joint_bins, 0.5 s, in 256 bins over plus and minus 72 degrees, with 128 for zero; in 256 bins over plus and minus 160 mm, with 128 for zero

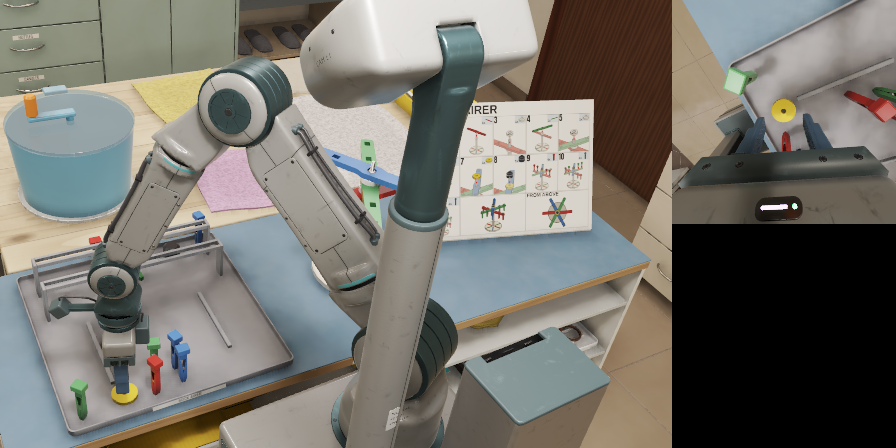R joints -26 40 16 118 -26 25 -7, 398 284 882, 1 0 -100, 94 -34 0, 53. Torso joints 588. Base. Camera -497 534 1901, 65 -46 -60, -51 -85 10

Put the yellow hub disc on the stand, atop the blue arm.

127 133 126 127 126 123 128 123 128 128 128 128
